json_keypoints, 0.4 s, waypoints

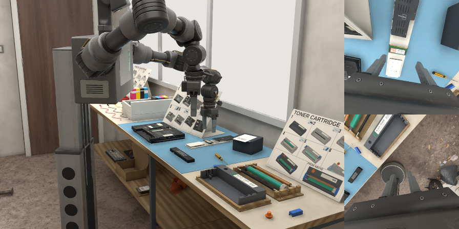R 450 -290 1142, 0 0 -100, 0 -100 0, 30. L 511 364 894, 2 -3 -100, 55 -83 4, 80. Base. Camera 500 -1608 1457, -10 97 -24, 100 10 0
{"right": {"points": [449.6, -290.3, 1262.5, 449.7, -265.0, 1142.5, 449.7, -315.5, 1142.4]}, "left": {"points": [508.9, 367.3, 1013.7, 538.4, 321.9, 895.6, 483.4, 405.1, 892.0]}, "base": [0.0, 0.0, 0.000]}

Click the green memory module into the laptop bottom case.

{"right": {"points": [449.7, -290.5, 1262.3, 449.8, -265.2, 1142.3, 449.7, -315.6, 1142.3]}, "left": {"points": [508.3, 377.7, 960.4, 537.0, 336.7, 840.4, 479.9, 418.6, 840.3]}}
